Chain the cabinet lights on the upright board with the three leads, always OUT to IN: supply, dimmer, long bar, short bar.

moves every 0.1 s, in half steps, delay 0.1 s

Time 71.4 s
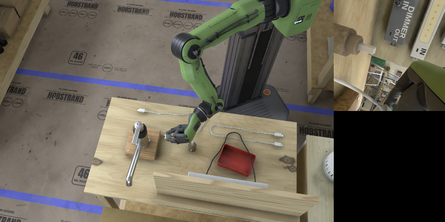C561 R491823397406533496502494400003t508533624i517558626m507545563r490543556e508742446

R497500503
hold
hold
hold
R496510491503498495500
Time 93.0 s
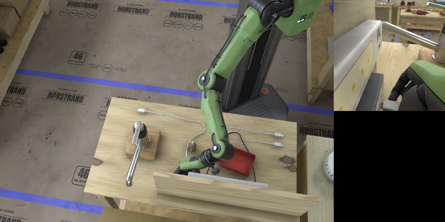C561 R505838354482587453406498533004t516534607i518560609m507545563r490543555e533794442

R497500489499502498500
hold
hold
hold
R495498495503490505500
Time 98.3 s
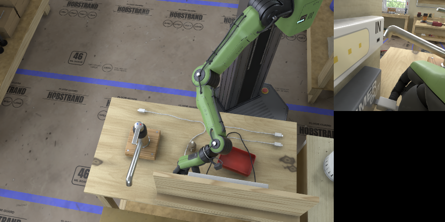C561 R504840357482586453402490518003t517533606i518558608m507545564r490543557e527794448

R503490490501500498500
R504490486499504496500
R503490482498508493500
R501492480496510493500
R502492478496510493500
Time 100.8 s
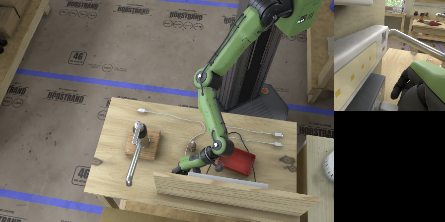C561 R505836355482587454403491521016t517525607i517569608m506543577r490540566e528793446

R553480566490532497500
R561492558488540491500m500500499
R553498543490534489500
R536500528494524492500
R519500515497514495500
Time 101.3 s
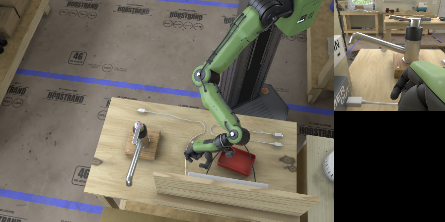C561 R515831370471584454411494544015t517526607i517569608m506544575r490540566e528796450

hold
hold
hold
hold
R500498500
R500490500e500490500
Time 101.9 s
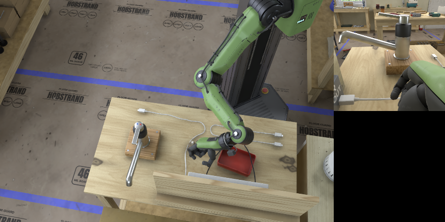C561 R518831373470584455414497552015t517526607i517569608m506544575r490540566e530797450

R500474500e500474500
R500456500e500460500
R502448501e498454499
R500446500e499452498
R500452500e498454499
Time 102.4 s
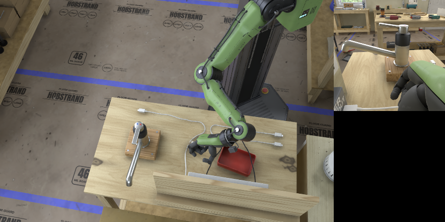C561 R519823373469584455414497552015t517526607i517569608m506544575r490540566e530790449

R499462502e499458502
R499482502e501474504
hold
hold
hold
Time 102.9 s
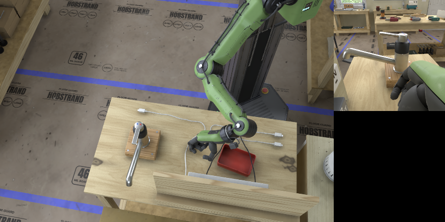C561 R518815373470584455414497552015t517526607i517569608m506544575r490540566e530781450

hold
hold
B500500495
B500500482
B500500465
R498500501 B500500449
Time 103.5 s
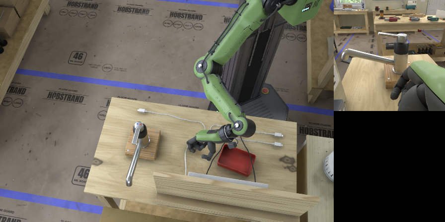C561 R516815374469584455415497553015t517526607i517569608m506544575r490540566e528782451

B500500438
B500500430
R499498502 B500500428
B500500430
B500500436
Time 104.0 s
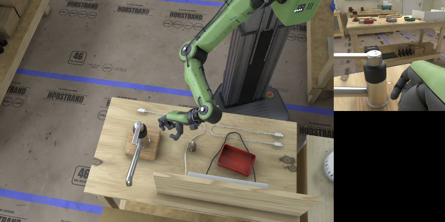C561 R488815397461584462428497569015t517526607i517569608m506544575r490540566e514781472

B500500445
B500500459
R502500499 B500500475
hold
R503498497
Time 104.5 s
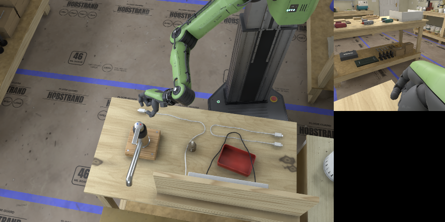C561 R464815425454584471443497582015t517526607i517569608m506544575r490540566e506781490

hold
hold
hold
R494516507499512498500
R486538513497526495500
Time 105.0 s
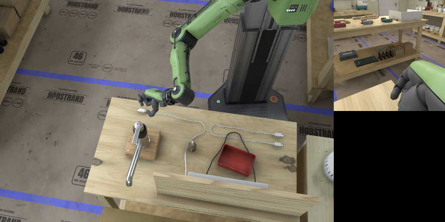C561 R464815425454584471443497582015t517526607i517569608m506544575r490540566e506782490

R484568523496546491500
R489588532499560489500
R508600541503566488500
R524600542505564489500
R531574533506548493500
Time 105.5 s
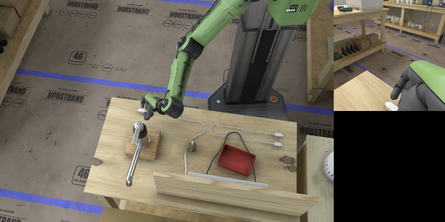C561 R461831431452587487476501597015t517526607i517569608m506544575r490540566e514786479

R525544521505528495500
R513520512502514499500
R505506505
hold
hold
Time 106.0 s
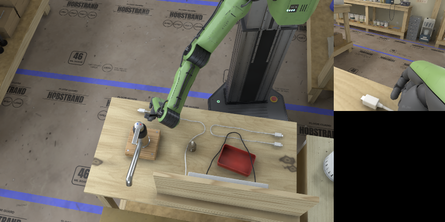C561 R467845438455589506508497600015t517526607i517569608m506544575r490540566e519786472

R488502507
R474504514499500502500
R464512519499502504500
R463520521497502503500
R476524514498502501500
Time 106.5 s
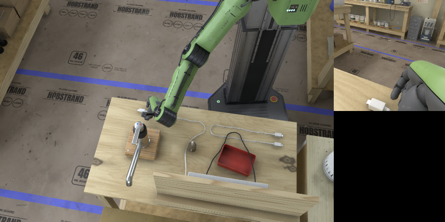C561 R463846440454588506508498600015t517526607i517569608m506544575r490540566e518785472

R490522506
R500518500499500498500
R502514501499500498500
hold
R500502500
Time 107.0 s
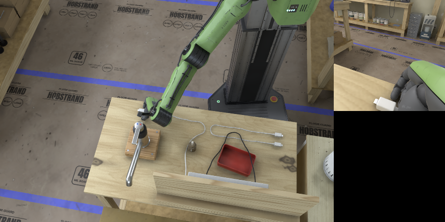C561 R459852442454589505509499600015t517526607i517569608m506544575r490540566e518784470

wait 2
R500504500t499499500
Rt500503500i501496500
R502506501t500504500i501495500
hold
Ri500495500
Rt499502500i500495500
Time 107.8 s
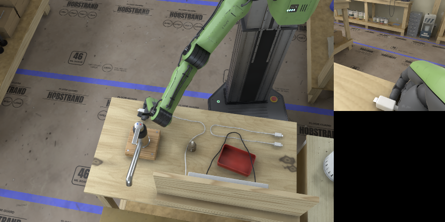C561 R459852442454589504509500600011t518528606i518565607m506543575r490540566e518784469

Rt499502500
R499504502t499503500i500496500
Rt499504501i500496501
Rt500501500i500500501
Rt500501499i501498499m500500499r500500499
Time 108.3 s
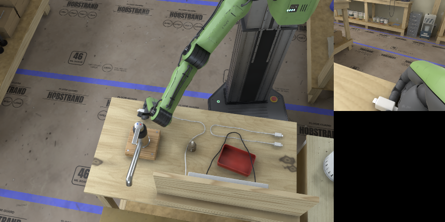C561 R460852442454589504509500600005t518531607i518560608m506543574r490540566e518784469

Rt500503498i501497498m500500497r500500497
hold
Ri500496499m500500497r500500497
Rm500500497r500500497
hold
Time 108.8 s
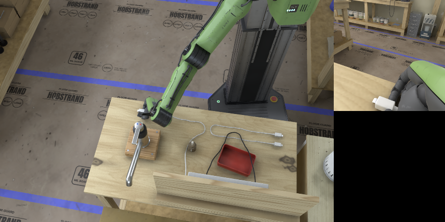C561 R459852442454589504509500600004t518532606i519560607m506543571r490540562e518784469

Rt500505498i501494497m500500497r500500497
Rt500512494i502487493m500500497r500501498
Rt502521488i504480487
Rt502523486i505478485m500500497r500501498
Rt502524485i505477484r500501498
Rm500501498
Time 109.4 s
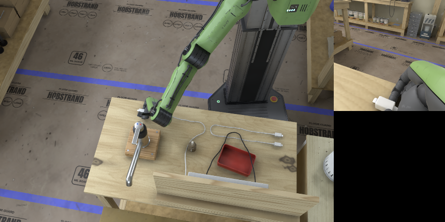C561 R459852442454589505509500600004t518533606i518559607m506543567r490541559e518784470

Rm500501498r500501498
R499502502
R500484500504500499500
R496464499506496502500
R485452500505482505500t502522485i504478484m500501499r500501500
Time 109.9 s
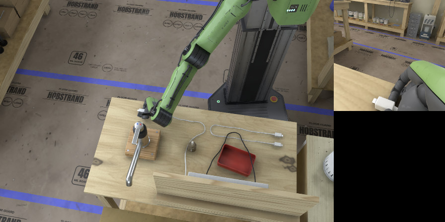C561 R460851442455589506509499600004t518533607i519559608m506545563r490543556e518784470

R480454505504466509500t502518489i504481488m500501498r500501499
R486462507504456509500t501514492i503485491
R497468505504452509500t500511494i502488493
R505472503504452507500
R514472504507452506500m500500501
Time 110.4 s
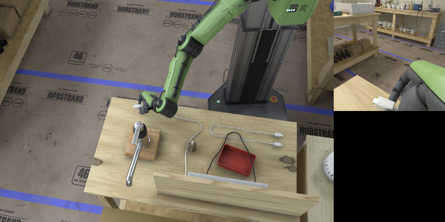C561 R456840442449586494480495598004t518533607i518559608m506546561r490544555e512787487

R520470503507454506500t501512494i503486492r500500501
R520468503506454508500t501511494i502488492
R512462503503454511500t501514493i502485491
R499456502502456515500t501512494i502487492
R494462498499466512500t501511494
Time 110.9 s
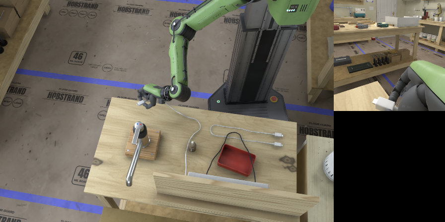C561 R460831443449582476441487580004t518533607i519559608m506546562r490544556e504782505

R495474495497478510500i500488492
R497486495
R499494498
R500498500500500500500
R500500500
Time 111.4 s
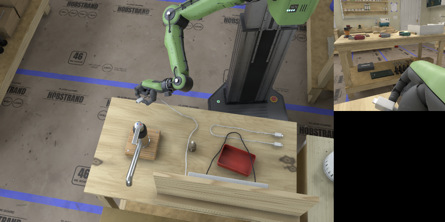C561 R459825442448578466429483568005t518533607i518559608m506546562r490544556e499773511

hold
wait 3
B500500501
B500500509
B500500525
B500500544
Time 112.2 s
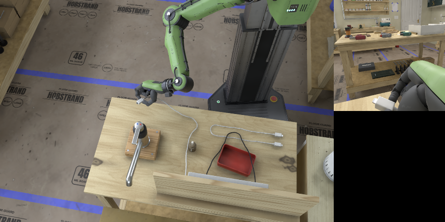C561 R460825440449578465428483567005t518533607i518559608m506546562r490544556e499773510

R503498497 B500500558
B500500566
R503498497 B500500568
B500500564
B500500555
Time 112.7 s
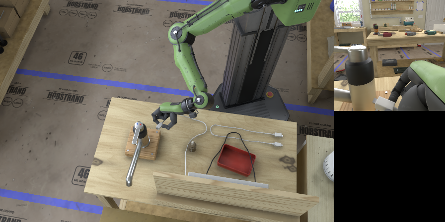C561 R483825408458578455415483550005t518533607i518559608m506546562r490544556e504774487

R499500502 B500500543
B500500526
R497500503
hold
hold
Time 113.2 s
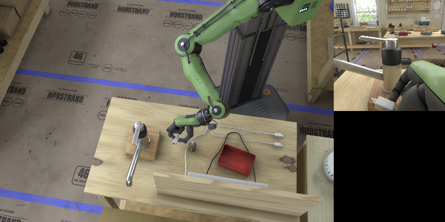C561 R496825395463578450410482540005t518533607i518559608m506546562r490544556e510773473

hold
hold
hold
R496494484506496500500
R493490463514492502500
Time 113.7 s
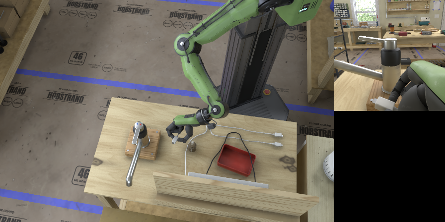C561 R495825395463579451410482540005t518533607i518559608m506546562r490544556e510773474

R501482434518486496500
R512474410519480493500
R519464397517476492500
R520460402515474491500t500514492i503486491
R515468427510480494500t501517491i504484489
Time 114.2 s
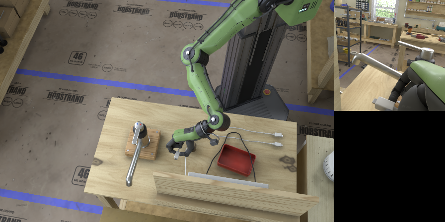C561 R498819374474587458404482522005t518533607i518559608m506546562r490544556e516777463

R512478456507486496500t501519489i504482487
R505488481t502521487i505480485
Rt501517490i504483489r500500499
Rt501513493i503487492m500500499
Rt500511494i502488493
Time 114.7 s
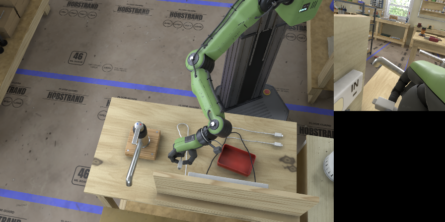C561 R500815366480590461402484513005t518533607i518559608m506546562r490544555e521777455

hold
Rm500500501
hold
hold
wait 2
R497502481493500496500
